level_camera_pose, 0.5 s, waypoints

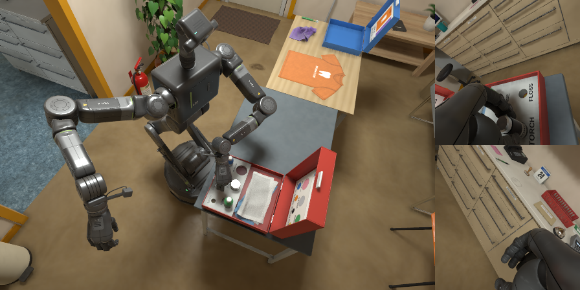R -330 887 167, 1 100 0, 12 0 -99, 24, tips 15 27 124, 21 67 125, 4 66 125, -12 67 122, -28 69 109. L 46 1119 456, 1 100 -3, -12 3 99, 18, tips 15 -28 125, 24 -61 125, 7 -61 125, -10 -43 56, -22 -41 51. Base. Camera 1949, 3 85 52, 100 -3 0
R418722292501600500512500401024t500500500i500500500m500500500r500500500l500500500 L512780364501600497488503599018t500500500i500500500m500500500r500500500l500500500 B500500500

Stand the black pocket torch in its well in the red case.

R418722292501600500513500401024r499500500l501500500 L512779364501600497488503599024t500504500i500497500m500497500l501501501
